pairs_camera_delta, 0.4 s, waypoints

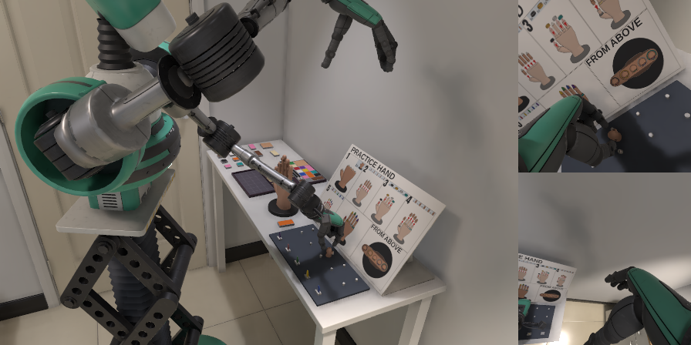R 194 -220 763, -1 88 47, 100 4 -4, 96, tips 15 -12 123, 21 106 124, 4 106 125, -13 107 122, -28 104 102. L 215 221 1165, -1 88 47, -91 18 -37, 13, tips 15 -27 124, 15 -67 125, 6 -43 74, -10 -40 66, -21 -39 60. Base. Camera 792, 1 -88 -47

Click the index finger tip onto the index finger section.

R: position x=+0 y=+0 z=+0 rotation rx=+0.1 ry=+0.1 rz=-0.1 | L: position x=+0 y=+11 z=+7 grip=-1 thumb thumb_x=+0 thumb_y=-1 thumb_z=+0 index index_x=+0 index_y=+0 index_z=+0 middle middle_x=+0 middle_y=+0 middle_z=+0 ring ring_x=+0 ring_y=-1 ring_z=+0 little little_x=+0 little_y=+0 little_z=+0 | base forward=+1 left=+1 turn_left=+0.0
